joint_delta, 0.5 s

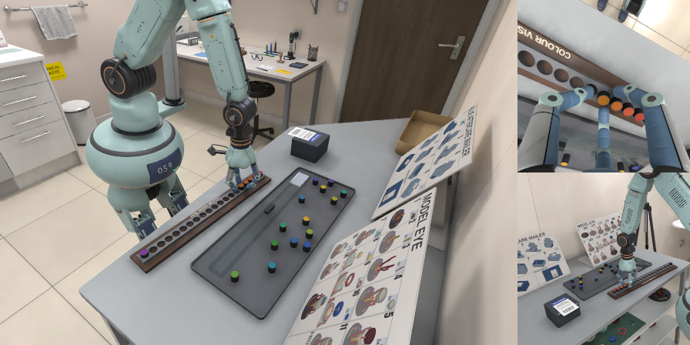R joints -8 30 127 -2 17 -74, 363 55 36, -1 0 -100, 11 99 0, 34, tips 0 -25 146, 21 12 146, -22 13 146. Torso joints 300. Base. Camera 798 -527 604, -44 69 -58, 84 55 2

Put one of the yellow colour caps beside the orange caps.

R502462480506558492503t500499500i501501500m499500500 B500500500
